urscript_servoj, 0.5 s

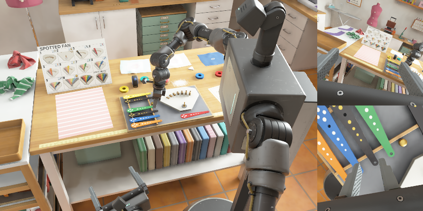R joints 68 64 -101 108 -55 -25 -51, 426 -424 84, 16 -1 -99, -3 -100 0, 33. L joints 15 59 18 108 -60 31 -110, 508 377 475, 52 -85 -9, -85 -52 9, 110. Torso joints 909. Camera 372 832 1152, 2 -76 -65, -100 -3 1
servoj([1.1787, 1.1088, -1.7647, 1.8800, -0.9621, -0.4296, -0.8832]) # right
rq_move(179) # right
servoj([0.2569, 1.0295, 0.3168, 1.8792, -1.0423, 0.5341, -1.9214]) # left
rq_move(0) # left
set_torso([0.909])

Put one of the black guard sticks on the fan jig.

servoj([1.2383, 0.8583, -1.7891, 1.4686, -1.0383, -0.1778, -1.2721]) # right
servoj([0.2560, 1.0294, 0.3192, 1.8818, -1.0425, 0.5343, -1.9195]) # left
